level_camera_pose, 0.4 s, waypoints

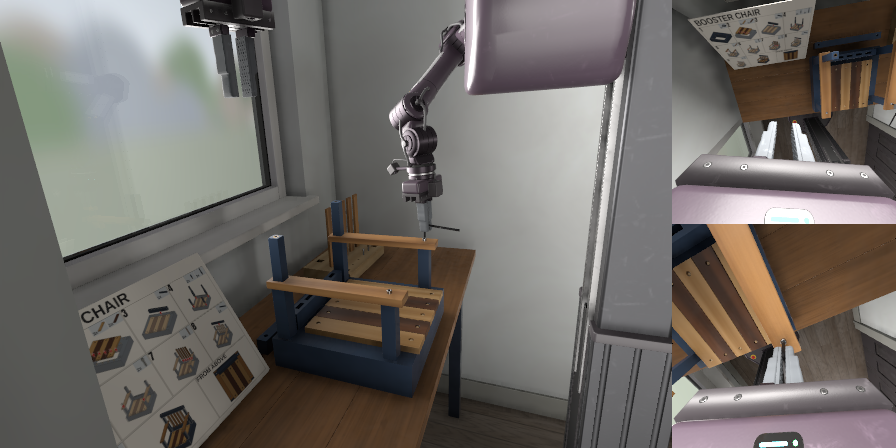R 202 301 940, 6 100 -5, 68 -1 73, 4. L -126 -32 555, 0 100 0, 61 0 79, 20. Base. Camera 546, -2 29 96, 100 7 0
R551575485506600495568499573004 L469492389500600500561500579020 B500500500

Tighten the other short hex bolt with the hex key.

R550577485506600496567499574004
